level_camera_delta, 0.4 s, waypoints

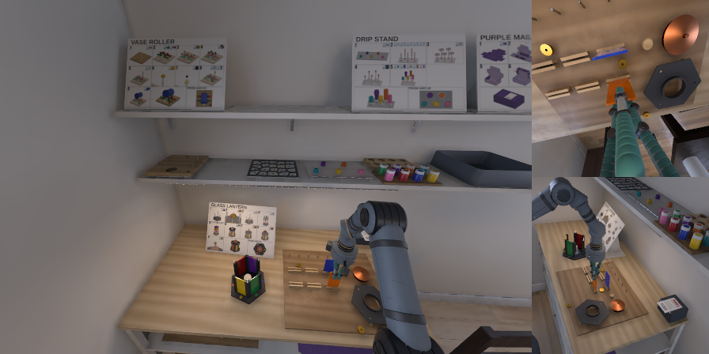R 331 801 521, -1 100 0, 89 1 45, 9. Base. Camera 918, 0 47 88, 100 0 0

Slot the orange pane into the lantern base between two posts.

R365435506500544499491
